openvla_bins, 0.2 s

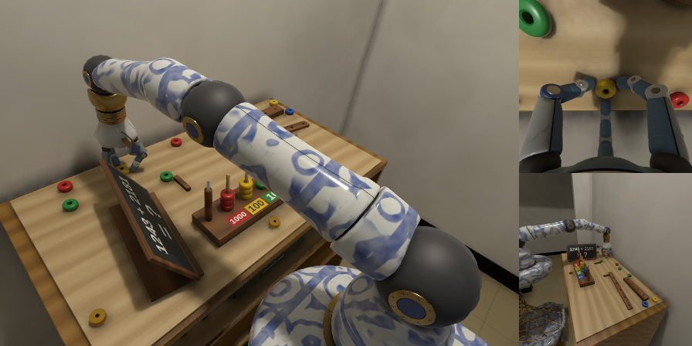R -349 -15 807, -15 73 67, -96 7 -28, 39, tips 0 -27 146, 24 14 146, -24 14 147. Base. Camera 570, 10 -76 -64

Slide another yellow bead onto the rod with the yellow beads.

128 130 129 128 128 128 56 128 130 128 126 127 128 130 127 128 128 128 128
